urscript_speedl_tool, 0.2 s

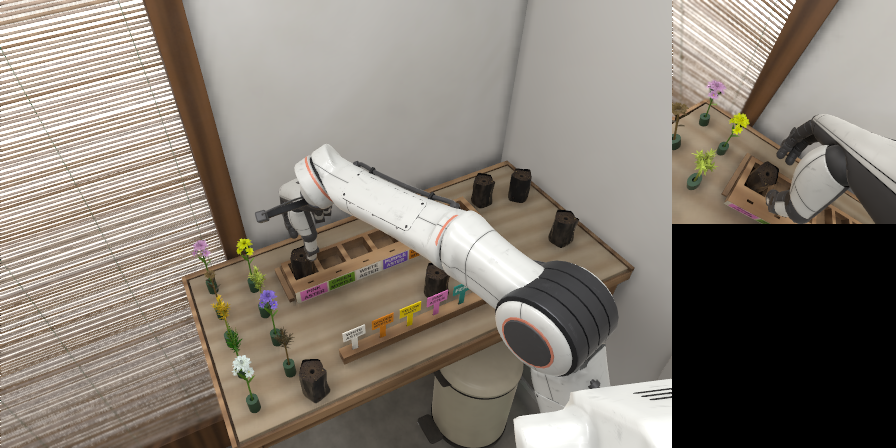R -127 784 788, 0 100 0, -37 0 93, 56, tips 21 28 177, 34 105 178, 9 105 178, -14 57 92, -30 56 84. Base. Camera 918, -5 68 73, 100 8 0

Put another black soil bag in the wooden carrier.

speedl(in_tool([-0.159, -0.104, -0.071, -0.01, 0.00, 0.53]), a=5)
rq_move(134)
set_thumb([0.000, -0.015, 0.000])
set_index([0.000, 0.010, 0.000])
set_middle([0.000, 0.010, 0.000])
set_ring([0.000, 0.000, 0.005])
set_little([-0.002, -0.004, 0.005])
set_base([0.000, 0.000, 0.00])
